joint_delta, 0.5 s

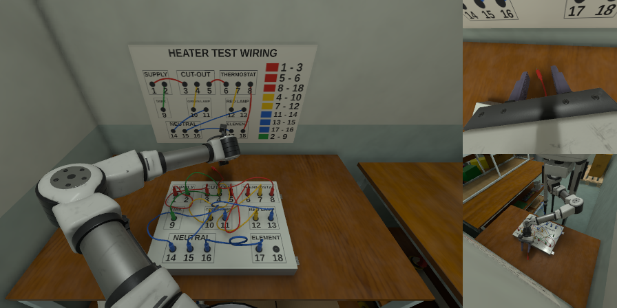R joints -55 99 100 110 132 67 -87, 862 57 113, 69 21 -70, 31 -95 1, 44. Torso joints 673. Base. Head 0 39. Camera 256 0 616, 78 0 -63, 0 -100 0

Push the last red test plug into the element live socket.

R594440547437564655316500
